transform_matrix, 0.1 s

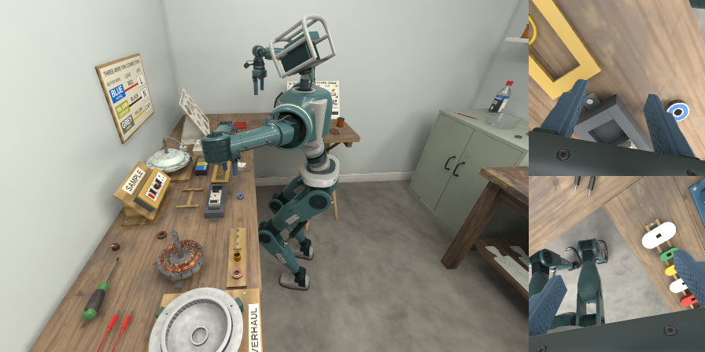R 339 -340 320, 0 0 -100, 0 -100 0, 110. L 316 209 81, 0 0 -100, -90 43 0, 59. Base. Camera -108 1091 675, 23 -81 -54, -96 -28 0
right matrix: 1.000 0.000 0.000 0.339 0.000 -1.000 -0.001 -0.340 0.000 0.001 -1.000 0.320; gripper: 0.110
left matrix: -0.431 -0.902 0.002 0.316 -0.902 0.431 0.003 0.209 -0.004 0.000 -1.000 0.081; gripper: 0.059
base: 0.000 0.000 0.000

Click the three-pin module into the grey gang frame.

right matrix: 1.000 0.000 0.000 0.339 0.000 -1.000 0.000 -0.340 0.000 0.000 -1.000 0.320
left matrix: -0.670 -0.743 -0.002 0.318 -0.743 0.670 -0.005 0.168 0.005 -0.002 -1.000 0.081
